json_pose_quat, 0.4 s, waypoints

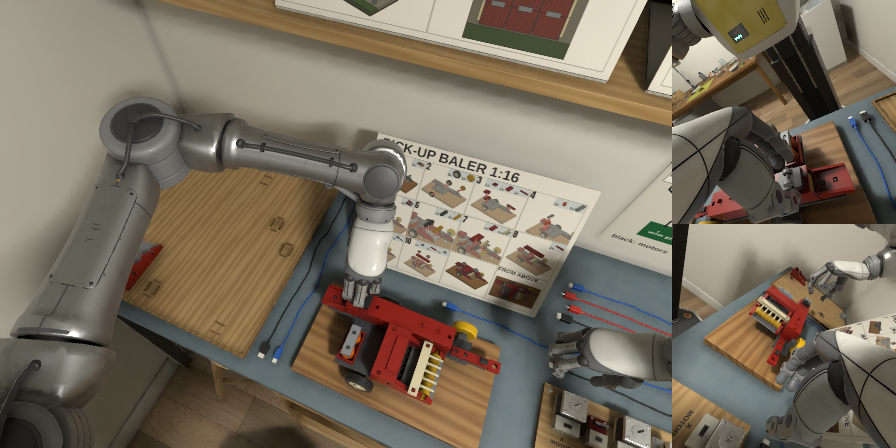R 632 -251 148, 0 1 -100, -23 97 1, 40, tips 14 23 134, 25 79 135, 6 79 135, -11 79 131. L 540 137 162, -1 3 -100, 87 49 0, 35, tips 14 -25 134, 26 -76 136, 7 -76 135, -11 -43 71. Base. Camera 274 -42 852, 42 35 -84, 61 -79 -2
{"right": {"position": [0.632, -0.251, 0.148], "rotation": [0.000, 0.117, -0.993, -0.004], "gripper": 0.040, "thumb": [0.014, 0.023, 0.134], "index": [0.025, 0.079, 0.135], "middle": [0.006, 0.079, 0.135], "ring": [-0.011, 0.079, 0.131]}, "left": {"position": [0.540, 0.137, 0.162], "rotation": [0.012, -0.505, -0.863, -0.010], "gripper": 0.035, "thumb": [0.014, -0.025, 0.134], "index": [0.026, -0.076, 0.136], "middle": [0.007, -0.076, 0.135], "ring": [-0.011, -0.043, 0.071]}, "base": [0.000, 0.000, 0.000]}

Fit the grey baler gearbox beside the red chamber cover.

{"right": {"position": [0.633, -0.250, 0.148], "rotation": [-0.001, 0.117, -0.993, -0.004], "ring": [-0.011, 0.080, 0.131]}, "left": {"position": [0.555, 0.200, 0.152], "rotation": [0.013, -0.226, -0.974, 0.001], "thumb": [0.014, -0.026, 0.134]}, "base": [0.000, 0.000, 0.001]}
